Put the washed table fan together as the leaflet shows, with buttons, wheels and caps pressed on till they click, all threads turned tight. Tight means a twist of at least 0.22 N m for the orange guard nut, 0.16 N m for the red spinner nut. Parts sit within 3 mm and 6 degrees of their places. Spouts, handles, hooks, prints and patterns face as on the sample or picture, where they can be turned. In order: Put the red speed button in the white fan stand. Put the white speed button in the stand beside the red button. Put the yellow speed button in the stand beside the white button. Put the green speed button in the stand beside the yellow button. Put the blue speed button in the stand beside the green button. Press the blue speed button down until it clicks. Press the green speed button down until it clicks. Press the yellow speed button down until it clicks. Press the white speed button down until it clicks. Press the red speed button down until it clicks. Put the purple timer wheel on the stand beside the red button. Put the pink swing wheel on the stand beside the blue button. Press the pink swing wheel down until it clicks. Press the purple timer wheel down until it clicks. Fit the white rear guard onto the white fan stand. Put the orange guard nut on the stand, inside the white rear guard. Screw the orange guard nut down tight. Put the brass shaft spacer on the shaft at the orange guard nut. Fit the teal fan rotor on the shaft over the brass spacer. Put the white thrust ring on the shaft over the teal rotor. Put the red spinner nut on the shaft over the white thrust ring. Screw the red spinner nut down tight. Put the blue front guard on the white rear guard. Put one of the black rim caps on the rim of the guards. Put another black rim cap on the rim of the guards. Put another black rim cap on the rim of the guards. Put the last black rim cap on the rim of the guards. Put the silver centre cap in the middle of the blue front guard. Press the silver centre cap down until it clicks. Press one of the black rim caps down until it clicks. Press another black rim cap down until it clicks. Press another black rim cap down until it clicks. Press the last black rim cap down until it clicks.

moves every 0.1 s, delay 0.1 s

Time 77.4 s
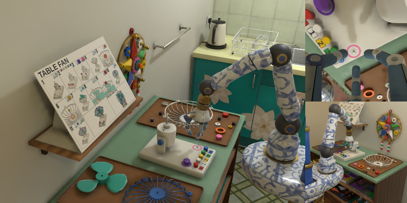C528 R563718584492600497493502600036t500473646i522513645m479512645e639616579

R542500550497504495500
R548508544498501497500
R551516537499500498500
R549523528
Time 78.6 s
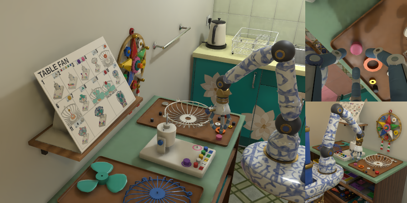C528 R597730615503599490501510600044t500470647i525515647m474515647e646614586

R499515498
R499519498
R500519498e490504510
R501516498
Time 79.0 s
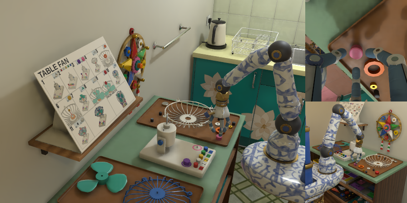C528 R597736614503599490501510600044t500470647i525515647m474515647e642616588

R501512499
R501507499500500500500
hold
R500500500
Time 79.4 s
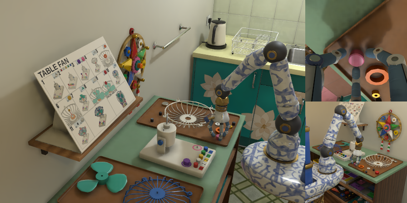C528 R597741614503599490501510600044t500470647i525515647m474515647e639617591

hold
Rt500503500i497498500m502499500
Rt500509500i495497500m507496500
Rt500505500m509495500
Rt500505500i495497500m504497500
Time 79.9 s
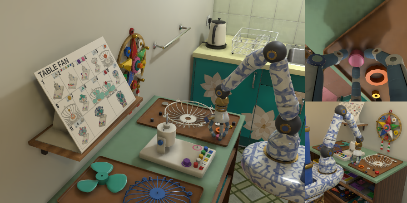C528 R597741614503599490501510600035t500476647i522513647m477513647e639617591

Rt500504500i495497500m504498500
Rt500505499i495497498m504498498
Rt500508497i490494495m510494495
Rt500511495i486492493m514492493
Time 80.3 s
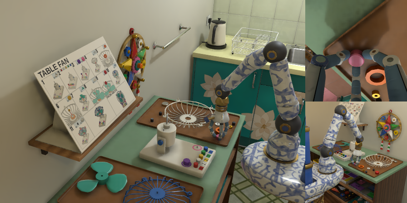C528 R597741614503599490501510600029t500478647i519511647m481511647e639617591

R500498500i487493493
R500491500
R499483500
R496474498
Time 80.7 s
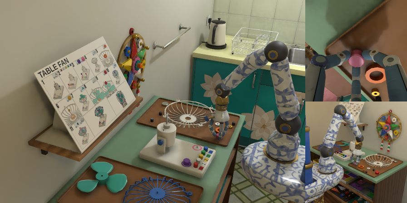C528 R597739614503599490501510600027t500479646i519511646m482511646e640616590

R490469494500499500500
R479468484500498500500
R468471474500497500500
R461475467499496500500
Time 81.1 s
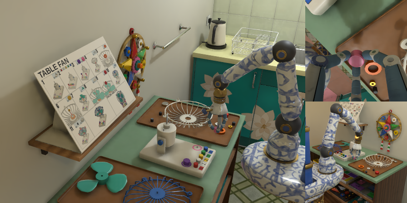C528 R591726609503600491499509600027t500479646i519511646m482511646e646614585

R459481465499496500500
R459489464500497500500
R460496463500497500500
R466507467499497500500
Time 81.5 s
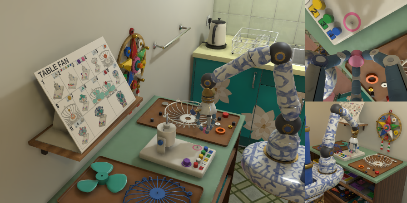C528 R574719593504600491494509599027t500479646i519511646m482511646e641615582

R473517474499498501500
R484521485
R494519494500499501500
R500511500
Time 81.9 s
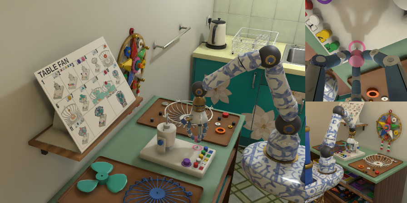C528 R565726583505599491491509599027t500479646i519511646m482511646e630619582

hold
hold
R500500500
hold
R501505498
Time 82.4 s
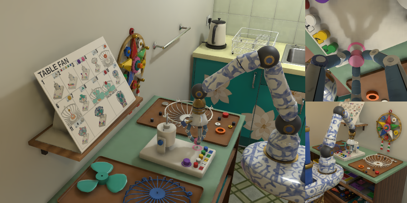C528 R565728583504600491491509599027t500479646i519511646m482511646e629619582

R502510497
R501511498499500499500
R500509500
R500508500
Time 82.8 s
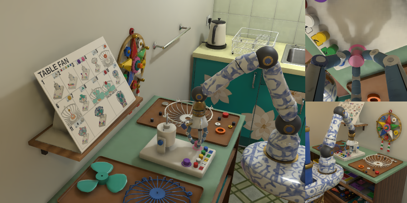C528 R565731582505599490491510599027t500479646i519511646m482511646e627620583

R500506500
R500503500
R500501500
hold
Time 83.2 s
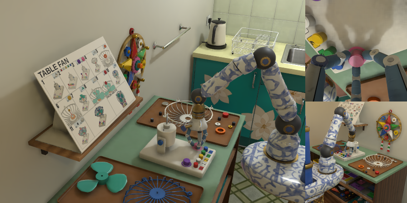C528 R565734583505599490491510599027t500479646i519511646m482511646e626621583

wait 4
R500500499
hold
Rt500508496i490495495m510493495
Rt500509496i488494495m512492494
Rt500505498i493496497m507495497
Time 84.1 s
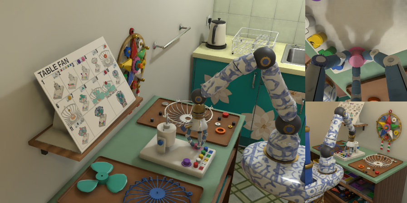C528 R565734582505599490491510599027t500479646i519512646m481511646e626621583

Rt500502499i498498499m503498499
Rt500499500i501500500m500501500
Rt500499500i501500500m499500500
Rt500498500i501500500m499501500
Rt500497500i502501500m498501500
Ri502501500
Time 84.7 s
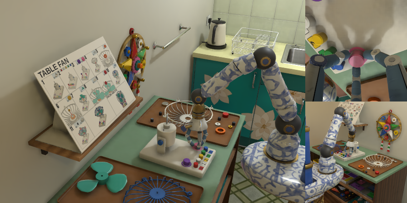C528 R565734582505599490491510599032t500477646i520513646m479513647e626621583

hold
Rt500499500i501500500
Rt500499500m499500500
Rt500499500
Ri501500500
hold
R500499500
R500494501
R500489501
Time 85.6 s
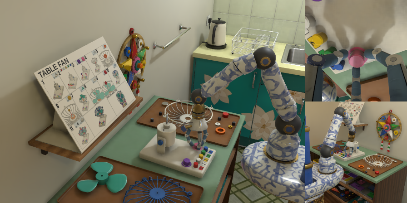C528 R565734582505599490491510599037t500474646i523514647m477513647e626621583

R500487501
R500488500
R500493500
hold
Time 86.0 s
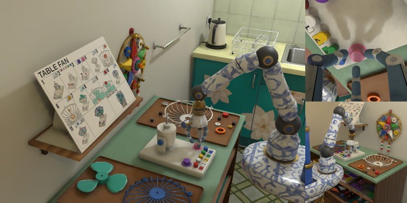C528 R565729583505599490491510599037t500474646i523514647m477513647e628620582

hold
Rt500509500i492495500m508495500
Rt500517500i489494500m511493500
Rt500518499i489493500m512493500
Rt500513498i487492498m513492497
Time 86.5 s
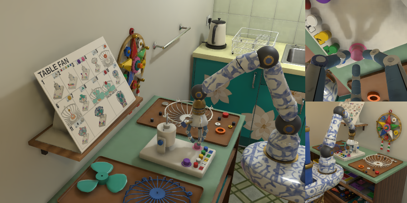C528 R565728582505599490491510599023t500482647i518510647m483510647e629620582

Ri490494497
Rt500503499
hold
Ri496498498
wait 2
R500499500505500503500
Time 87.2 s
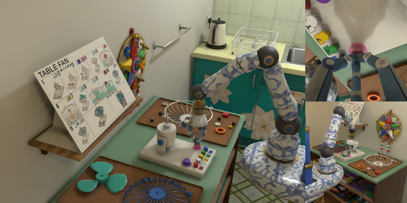C528 R565728582505599490491510599000t500494646i507504646m492504646e628620582

R501500500509500505500
R501506499508500504500
R500512500
R500514500
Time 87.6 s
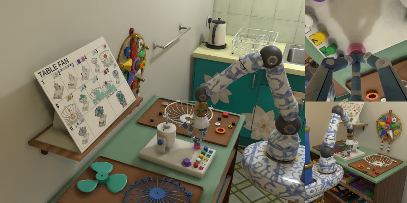C528 R565729583500600499491501600000t500494646i507504646m492504646e631619580

R501516500t500503499i496497498m505498498
Rt500504499i494495497m506497498
R500515500t500504499i491493496m508495497
Rt500505499i489491495m510493496
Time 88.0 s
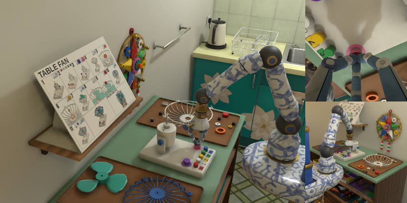C528 R565731583499600500491500600000t500495645i507505645m493504645e630619580

Rt500506499i489490495m512492496
R501513500t500507498i488489494m513492495
R500504500
R499491497500500499500t500502498i498498498m503499497
R492475484m503499497
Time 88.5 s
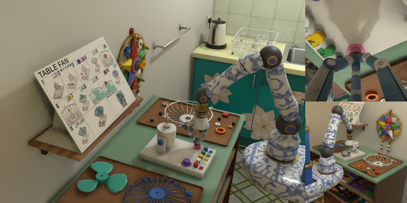C528 R565730583499600500491500600000t500494647i506503647m494503647e630619580

R484464469i497499497m503499497
R477471456
R472485449t500503499
R472503449
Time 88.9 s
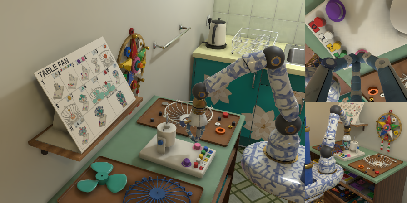C528 R560719571500600500491500600000t500493646i507504646m493504646e631618576

R476516455
R485522471
R493522486
R498514496
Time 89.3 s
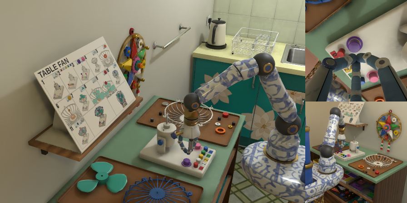C528 R550723552501600500491500600000t500493646i507504646m493504646e620624570

hold
hold
hold
R500508501
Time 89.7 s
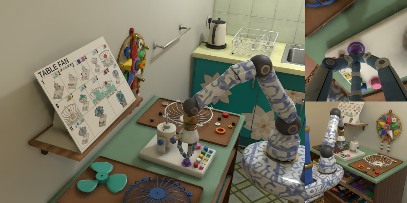C528 R550727551500600500491500600000t500493646i507504646m493504646e619625570

R500516501
R501518501
R501516500
R501516500t500504498i494496497m505497498
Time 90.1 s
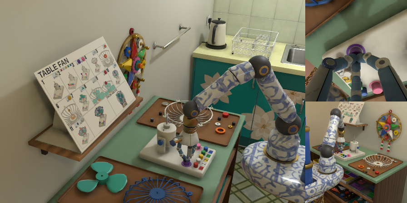C528 R550730551499600500491500600000t500494646i507505646m493504646e617626569

Rt500505497i491493495m508494496
Rt500506497i488491494m511492495
Rt500507496i486489492m513490493
R501513501t500509497
R501504500t500511496i486489492m514490493e498502503
R499492500501499499500
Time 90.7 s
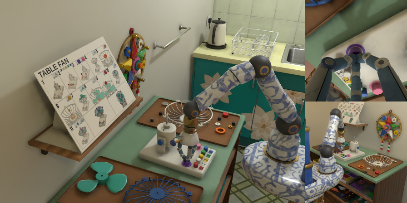C528 R550730552499600500491500600000t500493645i506503645m494503645e617626569

R491475499503491502500t500503498i498499498m502499498
R480460497506482504500t500503498
R468463499508476505500t500503498
R460473502510472505500
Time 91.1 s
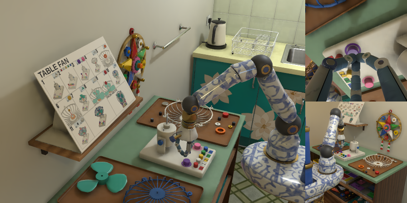C528 R546721551496600504478496597000t500493646i507504646m493504646e619625570

R456486505511470504500
R456496507511470503500
R457506509512471503500
R459513511514471503500
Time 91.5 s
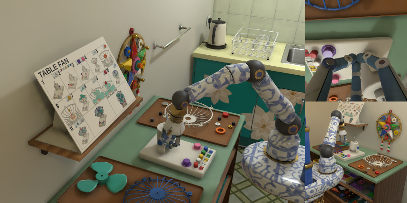C528 R527714553487598515440480578000t500493646i507504646m493504646e611631568

R460519511515472503500
R461524512516473502500
R465531512517474502500
R468536511516476502500
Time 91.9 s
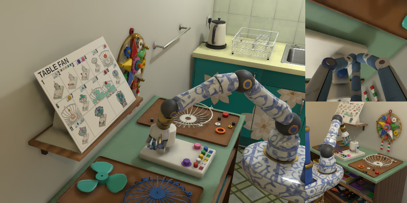C528 R510721557475593527416465542000t500493646i507504646m493504646e600642565

R478534508512483501500
R488529505507491501500
R496524501503496501500
R499519500
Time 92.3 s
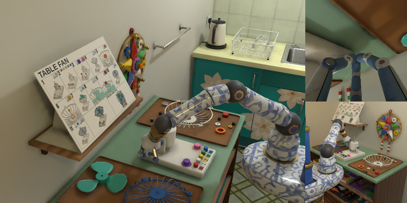C528 R499734561466587535409459513000t500493646i507504646m493504646e593652562

R501510500
R501503500
R500500500
hold
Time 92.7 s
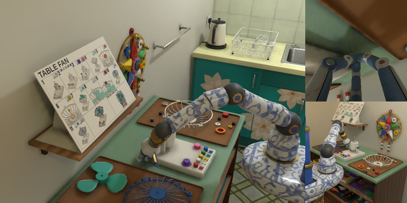C528 R499739561465587536410459511000t500493646i507504646m493504646e593653561

R500500502
R502499507
R504500513
R505500516
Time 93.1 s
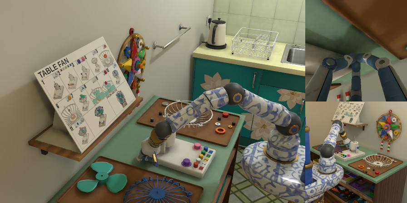C528 R499739562465587536410459511000t500493646i507504646m493504646e593653561

R505500516
R505500519m501494499
R506500523t500505497m500491498e502494513
R507500525501500499500t500506496m500488497
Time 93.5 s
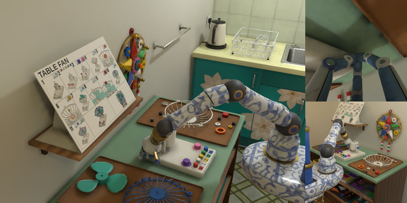C528 R500740566464587535410458511000t500494646i509504646m496506645e594650564

R507500526t500506495m501491498
R507500526t500507495m501495499
R507501526t500507495m501497499
R507502525t500507496
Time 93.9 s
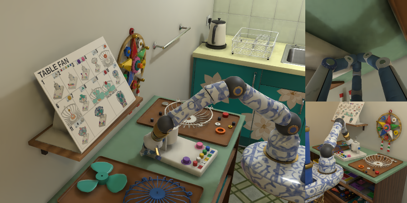C528 R502739573465587536410459511000t500495644i508505646m495505646e595648568

R506502522t500505498
R504502513t500504500
R502502510t500501501
R498502504t500499502m502495498
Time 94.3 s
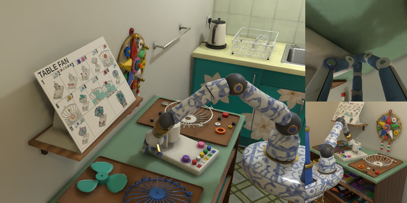C528 R503739579465587536410459512000t500497644i508506646m494507646e596646571

R494502499t500498502
R495503498t500497501
Rt500498499
R500499499t500502497
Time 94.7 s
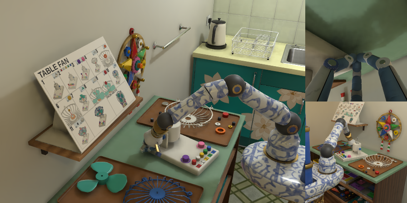C528 R502740579466587536409459511000t500493647i508505646m494505646e595648571

Rt500505495
hold
Rt500504498
R499494500t500491502i506504501m493503501
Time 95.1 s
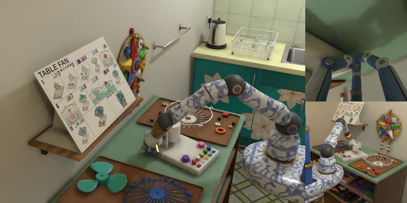C528 R502740579465587536409459511000t500493645i508504646m494505646e595648570

R498484499t500486502i511507501m488506501
R498470497498501500500t500482501i515509501m484508501
R499458496495504500500t500482500i516509500m483509500
R502448495492506499500t500482500i516509500m483510500
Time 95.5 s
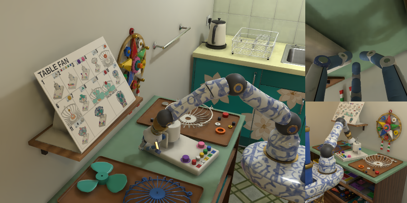C528 R501733578465587535409459512023t500480646i517510647m484509646e596646571

R506442495489507499500t500487500i513507500m487508500
R512439497487509498500
R517439500485510497500t500497500
R523443504484511496500i501501500
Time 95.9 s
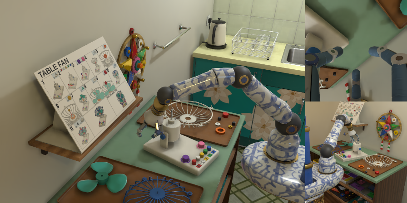C528 R504709576470592525411464527060t500462646i533519647m467519646e602639575

R531446510482512495500
R538453516480512493500
R543463523478512491500
R547477530478513488500
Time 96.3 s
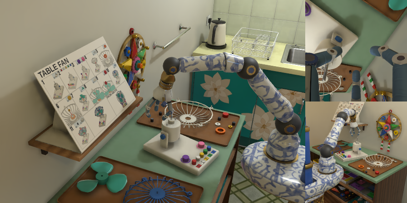C528 R517687579479598505415480549062t500461646i534519647m466520646e611631582

R549491536477513486500
R548504540477513485500e517499535
R546514542479513484500
R543523543481512483500
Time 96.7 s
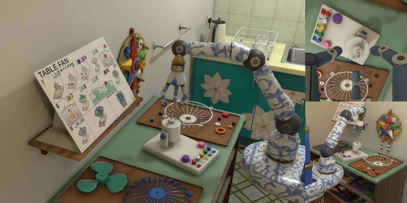C528 R537681593496597476425513565062t500461646i534519647m466520646e619627595

R540530542483512483500
R537535542487511484500
R535537540490510484500
R532540540491509485500
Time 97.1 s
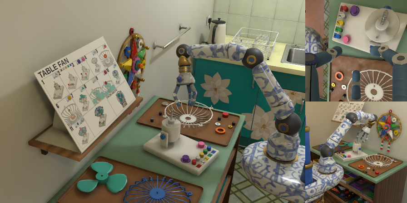C528 R554692610511587453444545570062t500461646i534519647m466520646e621631608

R529542539493509487500
R527543536495508488500
R524543533496506490500
R518538525497504492500
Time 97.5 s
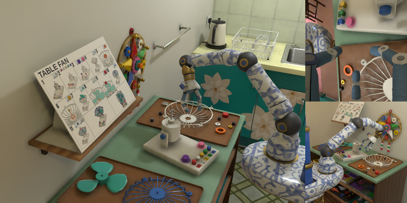C528 R566710627521578441464562570062t500461646i534519647m466520646e619641621

R510529515498503495500
R505519506
hold
R500501500
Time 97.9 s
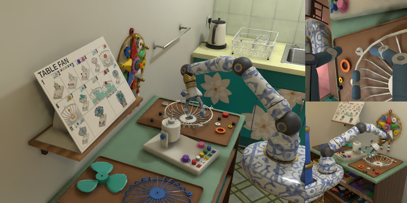C528 R571723634524574437473567569062t500461646i534519647m466520646e617649627

R500499500500500500500
R500500500
Ri496498500m505497500
hold
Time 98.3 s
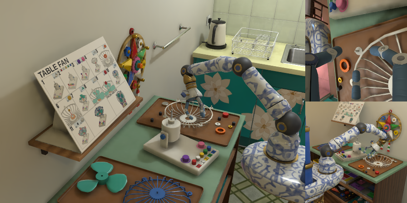C528 R571723635524574437473567569062t500461646i534519647m466520646e617650627

Ri496498500
hold
hold
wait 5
R500508500
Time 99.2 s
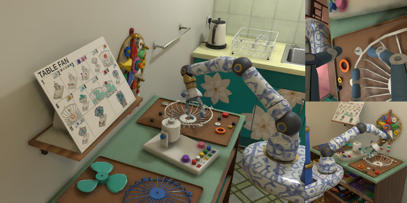C528 R571723635524574438473567569055t500461646i529517647m471517646e617649627

R501518500
R501523498
R502522495
R503516492
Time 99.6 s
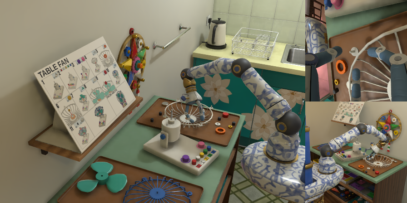C528 R572729634524574437473567569055t500461646i529517647m471517646e616652628

R504509490
R504503490
R504501491
R502501494e504496500
